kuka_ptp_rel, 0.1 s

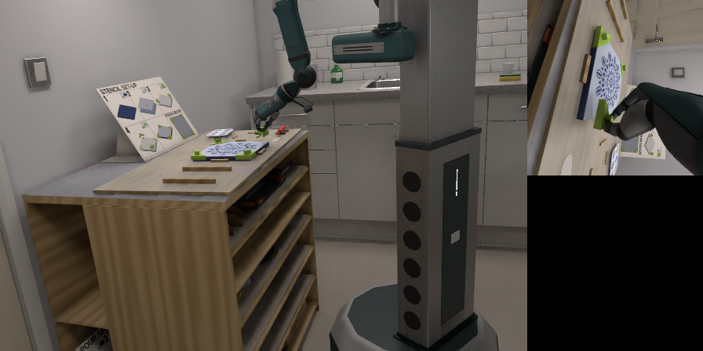R joints -37 62 130 -64 -56, 430 250 931, 65 -15 -75, 20 98 -1, 1, tips 15 36 124, 16 58 125, 7 44 63. Torso joints 842. Base. Camera -869 1216 1227, 77 -57 -28, -61 -79 -9

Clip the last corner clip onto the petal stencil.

PTP_REL {A1 -0.16, A2 0.42, A3 0.19, A4 -0.66, A5 0.09}
GRIP(0.0)
